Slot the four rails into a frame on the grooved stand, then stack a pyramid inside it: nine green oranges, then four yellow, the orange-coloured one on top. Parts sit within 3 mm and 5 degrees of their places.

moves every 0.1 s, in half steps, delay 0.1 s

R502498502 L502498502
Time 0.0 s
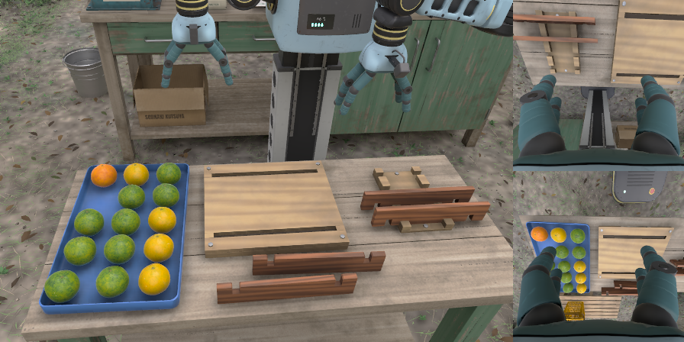C541 R471603449500600500599500513112t519434631i519566631m481566631r481434631e428559512 L562609437500600500401500487111t519566631i519434631m481434631r481566631e628572472

B501497500
B503490499
L500500502 B506480499
B510470498
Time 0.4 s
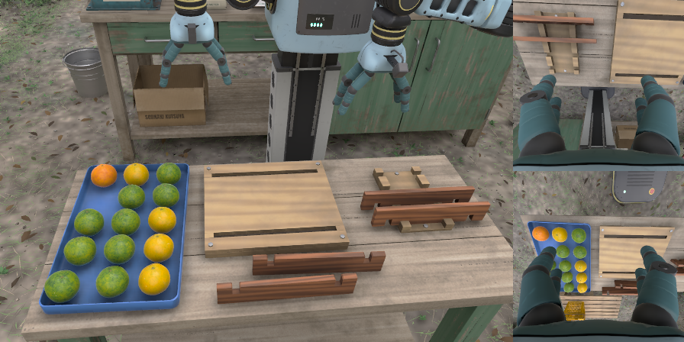C541 R470603449500600500599500513112t519434631i519566631m481566631r481434631e426559511 L561609437500600500401500487111t519566631i519434631m481434631r481566631e627572471

R492504500 B513461498
B515454497
B516448497
B518443497
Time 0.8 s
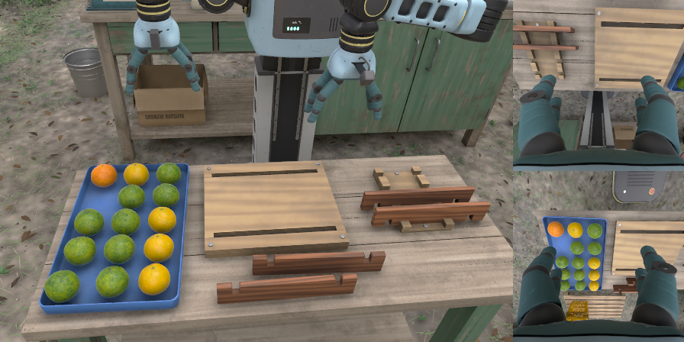C541 R452603441500600500599500512112t519434631i519566631m481566631r481434631e412559505 L543609428500600500401500488111t519566631i519434631m481434631r481566631e612572464

B519441497
B519440497
B519440496
B518442496
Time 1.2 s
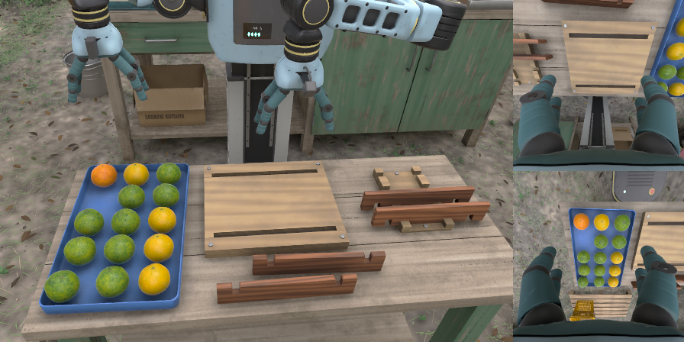C541 R427603431500600500599500512112t519434631i519566631m481566631r481434631e388559495 L517609417500600500401500488111t519566631i519434631m481434631r481566631e587572452

B517447497
B515453498
B513461498
B510469498
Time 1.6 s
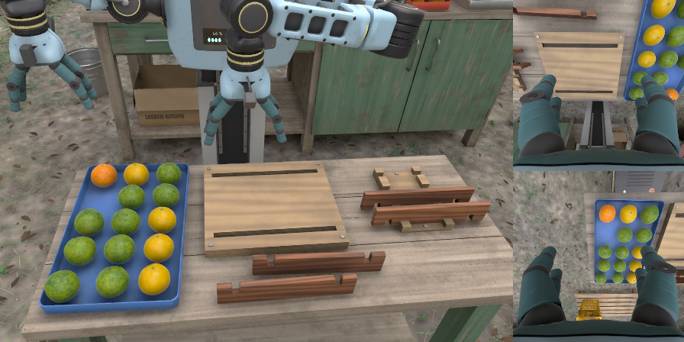C541 R405603422500600500599500511112t519434631i519566631m481566631r481434631e366559486 L495609408500600500401500489111t519566631i519434631m481434631r481566631e565572442

B507478499
B504488499
hold
hold
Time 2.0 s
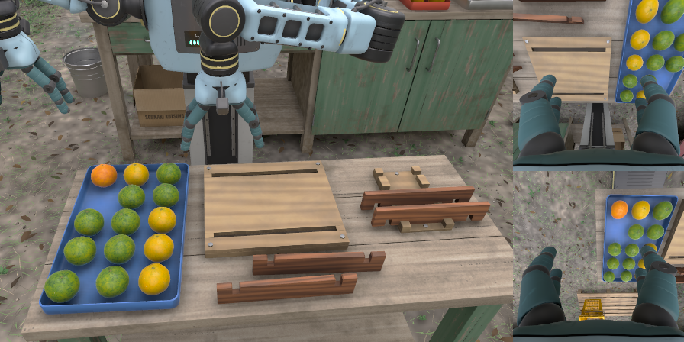C541 R397603419500600500599500510112t519434631i519566631m481566631r481434631e356559482 L487609404500600500401500490111t519566631i519434631m481434631r481566631e555572437

hold
hold
hold
hold
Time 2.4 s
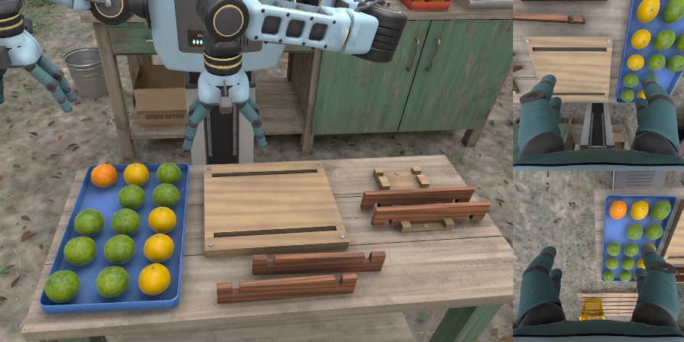C541 R398603419500600500599500510112t519434631i519566631m481566631r481434631e356559483 L488609405500600500401500490111t519566631i519434631m481434631r481566631e555572437

hold
hold
L503500503
R502508502e500510498 L502510502e498510500
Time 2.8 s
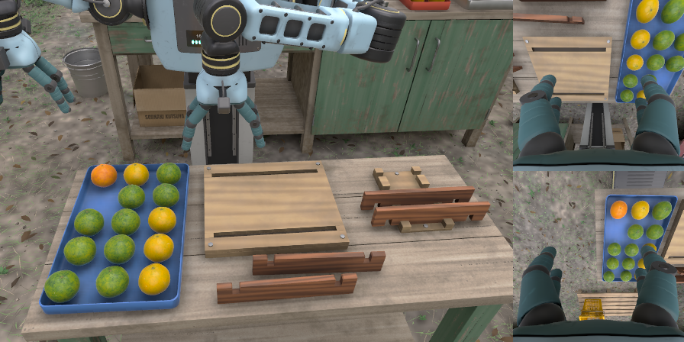C541 R397603419500600500599500510112t519434631i519566631m481566631r481434631e356559483 L488609404500600500401500490111t519566631i519434631m481434631r481566631e555572437

R500526502e500526498 L500526502e496528499
R500546502e500544498 L502544502e498544500
R502558502e500556500 L502558502e500556500
R502562502e500560500 L503562503e500562500
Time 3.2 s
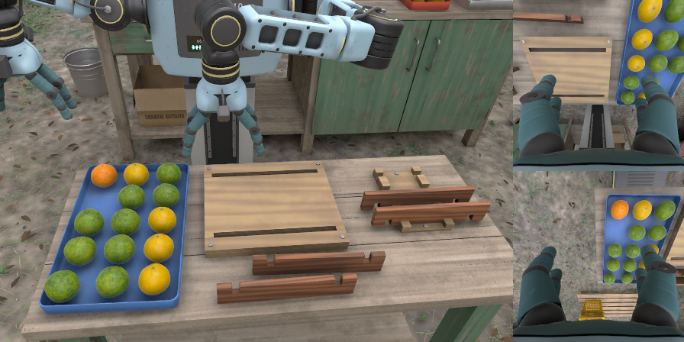C541 R397608419500600500599500510112t519434631i519566631m481566631r481434631e356563482 L488614404500600500401500490111t519566631i519434631m481434631r481566631e555575437

R503556505e500558500 L503556503e498560500
R501542504e500546500 L502542502e498548500
L502522502
hold
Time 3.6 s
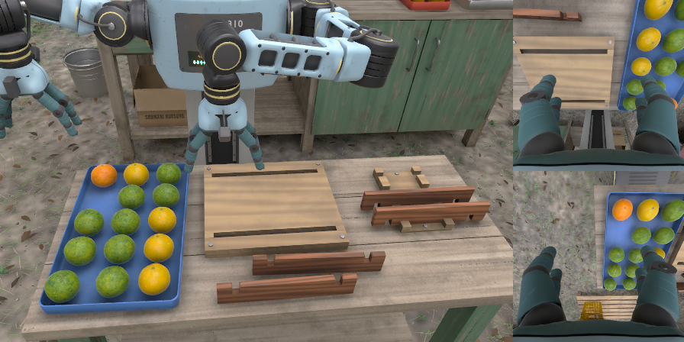C541 R397617419500600500599500510112t519434631i519566631m481566631r481434631e356572483 L488623404500600500401500490111t519566631i519434631m481434631r481566631e555585437

hold
hold
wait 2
R499502504499498496500 L502500502
R499506506499494494500
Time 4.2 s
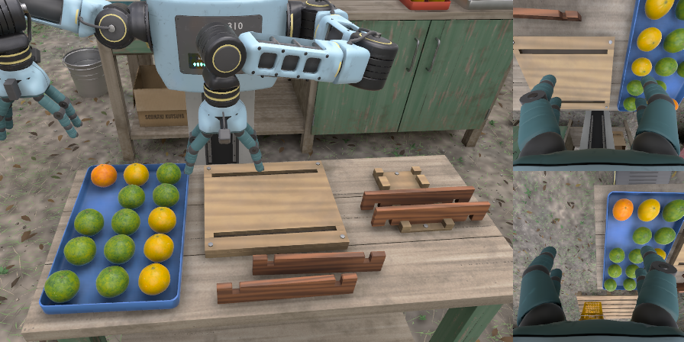C541 R397617419500600500599500510112t519434631i519566631m481566631r481434631e356573483 L488623404500600500401500490111t519566631i519434631m481434631r481566631e555586437

R498510508500490490500
R502514509501486488500e489544504
R511518506500480484500e488558497
R522520503498472481500e491566486
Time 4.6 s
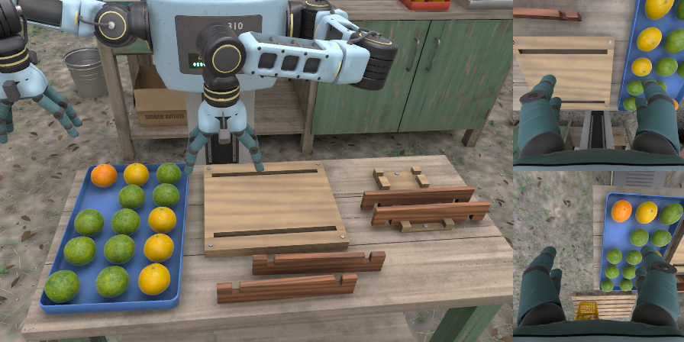C541 R397619420505600500599495515112t519434631i519566631m481566631r481434631e354578483 L488623404500600500401500490111t519566631i519434631m481434631r481566631e555586437

R535520500498464483500e491568475
R548518496497456485500e499566459
R561514495496450489500e506562444
R570508491495444493500
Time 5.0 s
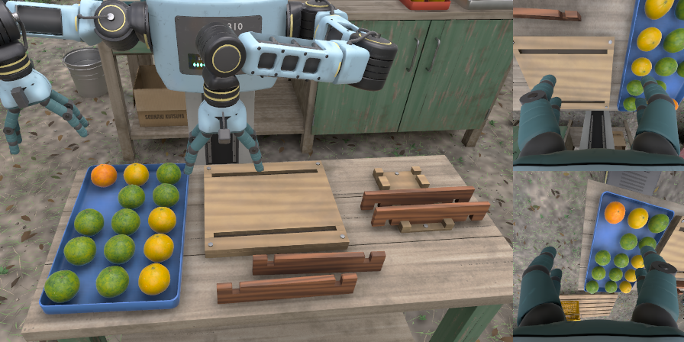C541 R401622420515599501594485532112t519434631i519566631m481566631r481434631e353588481 L488623405500600500401500490111t519566631i519434631m481434631r481566631e555586437

R574502492494440499500
R574496492493440505500e530548410
R567492492492442510500e527496426
R559486495491446514500e520444447 Le498500502
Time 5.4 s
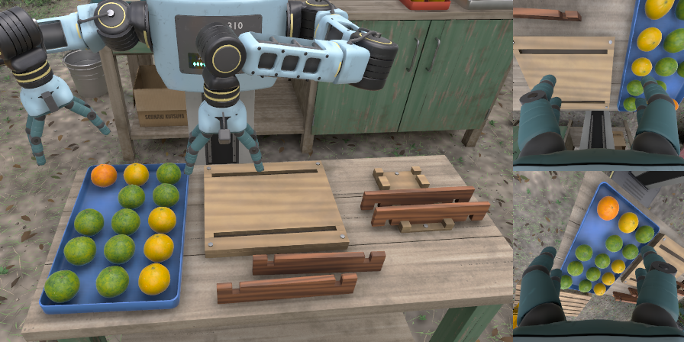C541 R413623418517599504578485560112t519434631i519566631m481566631r481434631e357600468 L488623404500600500401500490111t519566631i519434631m481434631r481566631e555586437

R548484496490452518500e523436454
R535484498490460518500e520444464
R525484497492468517500e519460467
R516488500495476513500e515470477
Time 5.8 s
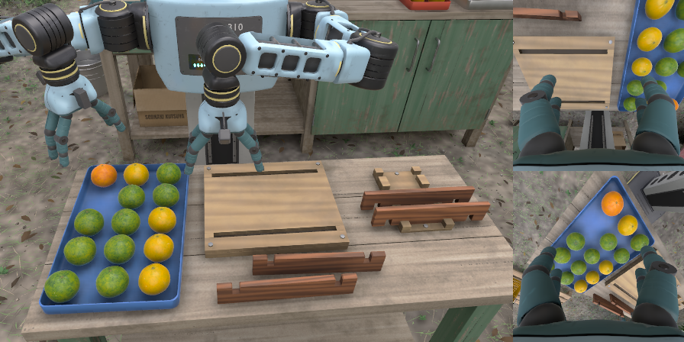C541 R421621416506600502559494581112t519434631i519566631m481566631r481434631e360592459 L488623405500600500401500490111t519566631i519434631m481434631r481566631e555585437

R510492500e509484486
hold
R503498503500498502500
R502498502
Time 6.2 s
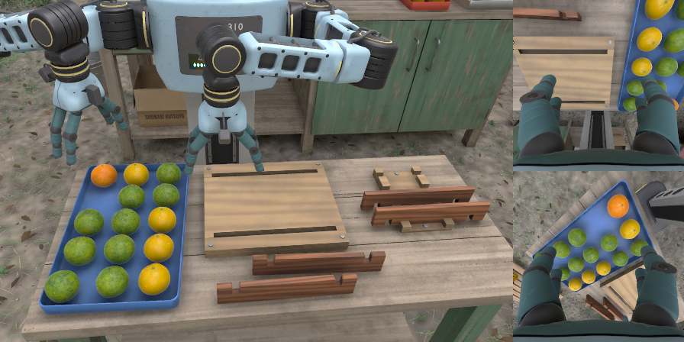C541 R423620416501600501550499586112t519434631i519566631m481566631r481434631e362588456 L488623404500600500401500490111t519566631i519434631m481434631r481566631e555585437

hold
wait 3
R503498505
hold
hold
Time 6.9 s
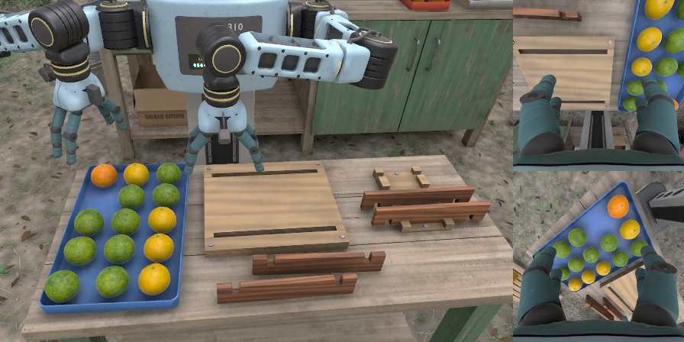C541 R423620416500600501550500587112t519434631i519566631m481566631r481434631e362588456 L488623404500600500401500490111t519566631i519434631m481434631r481566631e555585437

R503498503
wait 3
R512500503498490500500 L511504498500492500500t500492500i500508500m500508500r500492500
R522500501498478500500 L518510492500484500500t500488500i500512500m500512500r500488500e513490505
R535502500498464500500 L532518487500472500500t500489500i500512500m500512500r500488500e521490507
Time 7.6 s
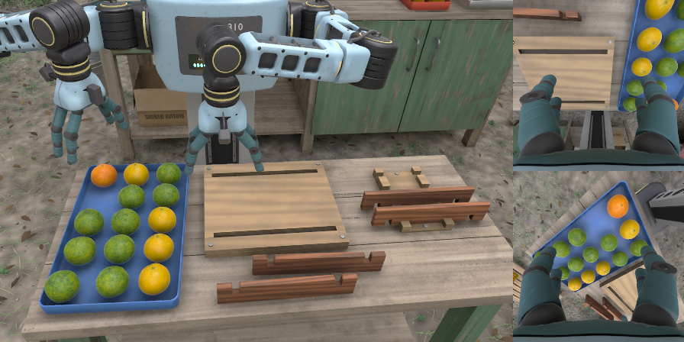C541 R423620416500600500548500588112t519434631i519566631m481566631r481434631e363588455 L488623404500600500401500488107t519561631i519438631m481438631r481562631e556585437

R544502497500456500500 L539524480500462500500t500489500i500511500m500511500r500489500
R548504498500452500500 L546528477500458500500t500489500i500511500m500511500r500489500
R549504499500450500500 L546530475500456500500t500489500i500511500m500511500r500489500
R549504499498450500500 L548530476498454500500t500489500i500511500m500511500r500489500
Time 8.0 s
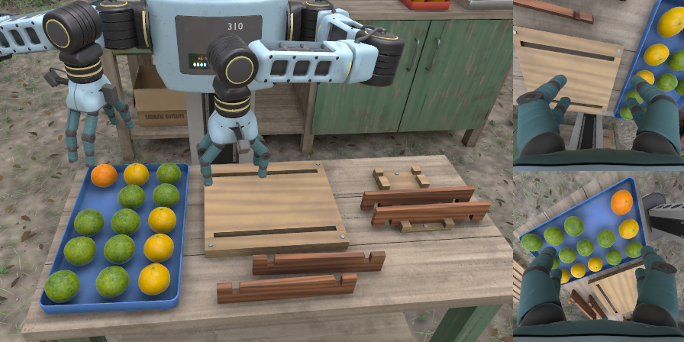C541 R429620416500600500529500596112t519434631i519566631m481566631r481434631e365588451 L493627401500600501404500471082t519549631i519450631m481450631r481550631e559585438

R549502499498450500500 L546530475498454500500t500489500i500511500m500511500r500489500
R546502498498454500500 L548528476498454500500t500489500i500511500m500511500r500489500
R541502499500460500500 L546530475500454500500t500488500i500511500m500511500r500489500
R529502500500472500500 L548530476500454500500t500488500i500512500m500512500r500488500
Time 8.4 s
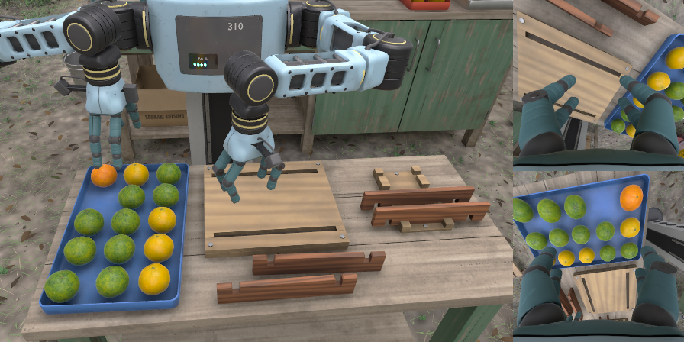C541 R437621415500600500502500600112t519434631i519566631m481566631r481434631e370587445 L501632397500600500415500448056t519535631i519463632m481463632r481537631e563587440

L546530475500454500500t500494500i500511500m500511500r500489500
L546528475500456500500t500496500i500506500m500506500r500494500
L546528475498456500500t500497499i500504499m500504499r500497499
L546528475498456500500t500492498i500509497m500509497r500491497
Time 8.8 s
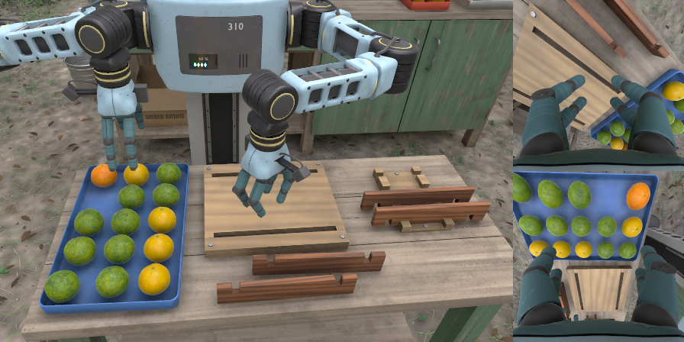C541 R440622415500600500489500599112t519434631i519566631m481566631r481434631e372588443 L508637392500600501431500428034t519525631i519475632m481475632r481525632e567589441

L546530475498454500500t500499500i500502500m500502500r500498500
L546530475500454500500
L546530475500454500500
L546530475500454500500
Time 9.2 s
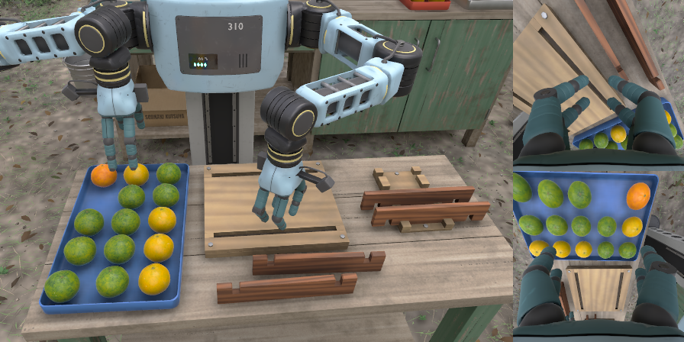C541 R440622415500600500489500599112t519434631i519566631m481566631r481434631e372588443 L515642388500600500451500413027t519521631i519478631m481478631r481522631e570591442

L546528475498456500500t500501500i500499500m500499500
L546528475498456500500
L546530475500456500500
L546530477500454500500
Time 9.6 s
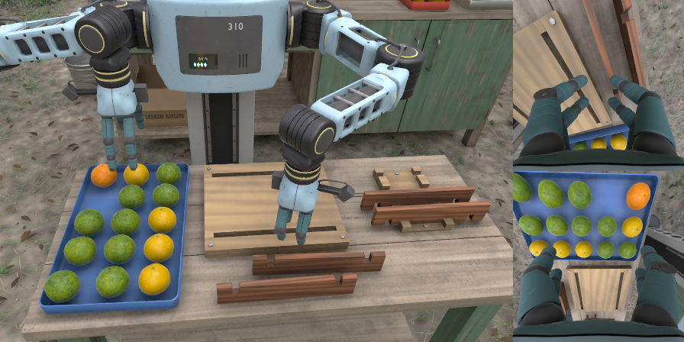C541 R440622415500600500489500599112t519434631i519566631m481566631r481434631e372588443 L523647383500600500475500403029t519523631i519477631m481477631r481523631e572594443

L544528477500456500500
L537524482498464500500
L530518486498472500500
L518514492
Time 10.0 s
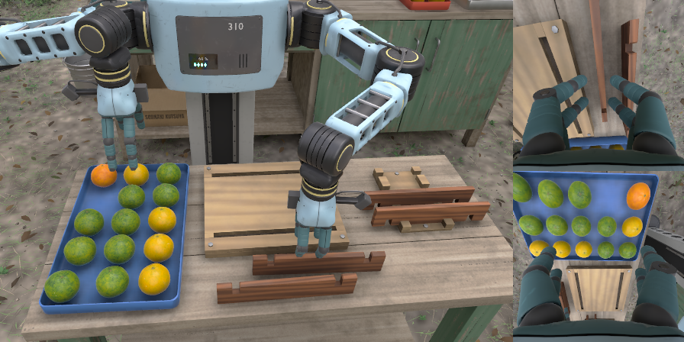C541 R440622415500600500489500599112t519434631i519566631m481566631r481434631e372588443 L530652379500600500501500400030t519523631i519477631m481477631r481523631e573596444

L509508498
hold
L502502502500498500500
hold
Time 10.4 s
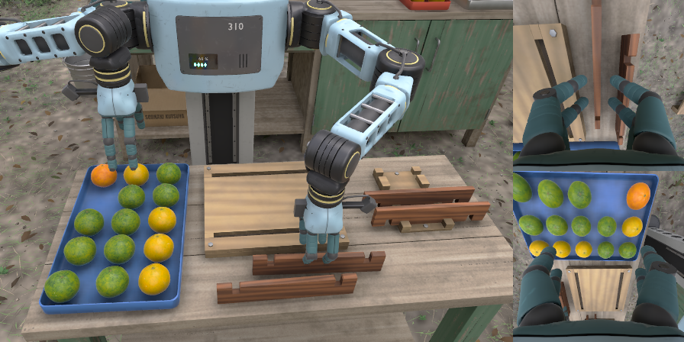C541 R440622415500600500489500599112t519434631i519566631m481566631r481434631e372588443 L532653378500600500506500400030t519523631i519477631m481477631r481523631e573597444

hold
L500498502
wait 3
R500498502 L501498504
hold
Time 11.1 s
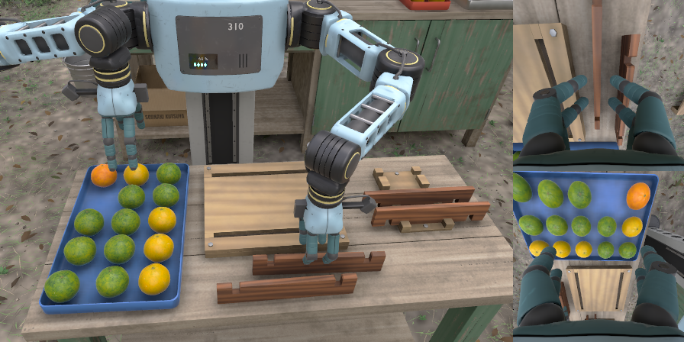C541 R440622415500600500489500599112t519434631i519566631m481566631r481434631e372588443 L532654378500600500506500400030t519523631i519477631m481477631r481523631e573597444

hold
R500500502 L500498502
L500498502
R500500502
hold
L501506504t500495500i500505500m500505500r500494500
L501520504
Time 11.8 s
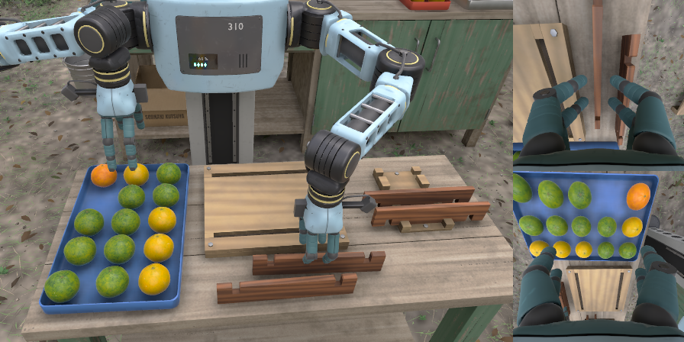C541 R440622414500600500489500599112t519434631i519566631m481566631r481434631e372588443 L532653378500600500506500400030t519523631i519477631m481477631r481523631e573596444

L499534506t500495500i500505500m500505500r500494500
L499542504t500495500i500505500m500505500r500494500
L499540504t500495500i500505500m500505500r500494500
L502530502t500495500i500505500m500505500r500494500
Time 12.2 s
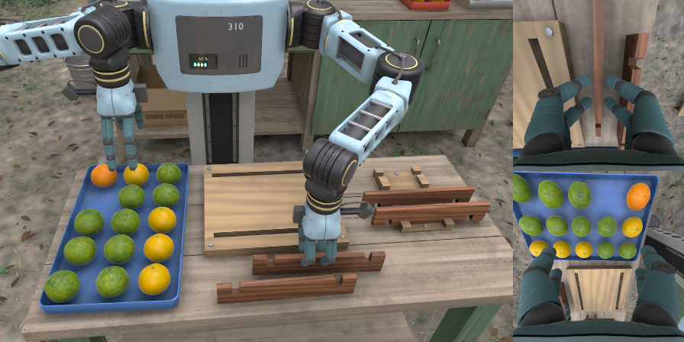C541 R440622414500600500489500599112t519434631i519566631m481566631r481434631e372588443 L532659379500600500506500400017t519516631i519483631m481483631r481515631e573598444

L501518504t500495500i500505500m500505500r500494500
Lt500495500i500505500m500505500r500494500
Lt500499499i500502499m500502499r500498499
Lt500492496i500513494m500513494r500486493
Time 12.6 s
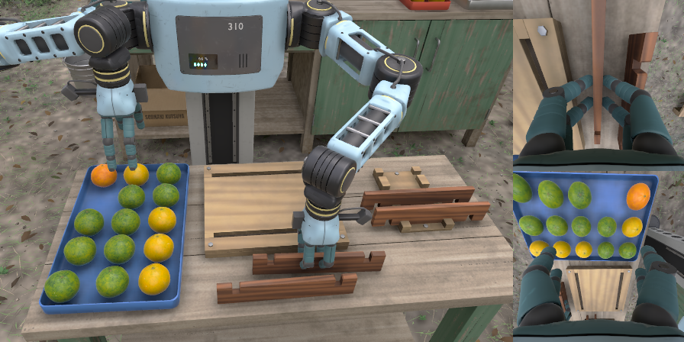C541 R440622415500600500489500599112t519434631i519566631m481566631r481434631e372588443 L532661379500600500506500400009t519512632i519487632m481486632r481511632e573600444

Lt500485492i500524487m500524487r500475486
Lt500480489i500531481m500531481r500469480
Lt500481490i500530482m500530482
hold
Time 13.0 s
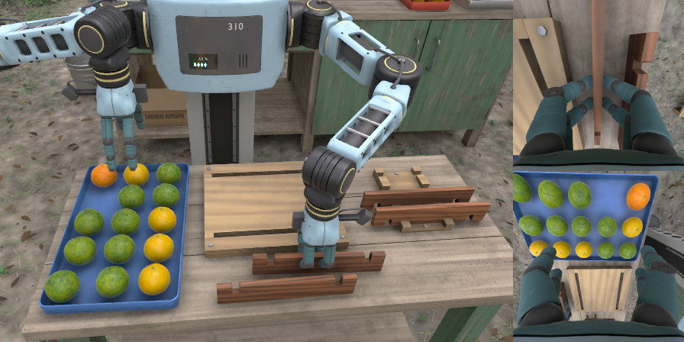C541 R440622414500600500489500599112t519434631i519566631m481566631r481434631e372588443 L532662379500600500507500400005t519510630i519488631m481488631r481510631e573600444

L500496502r500470481
L500482502
L500460502
L500430502
L497406505
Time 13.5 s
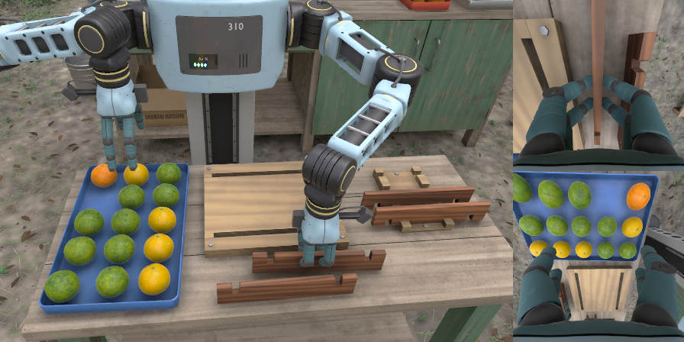C541 R440622414500600500489500599112t519434631i519566631m481566631r481434631e372588443 L532660379500600500507500400005t519510630i519488631m481488631r481510631e573599444

L481400520498500500500
L460414540497498497500
L439460562495496497500
L424502575495496495500
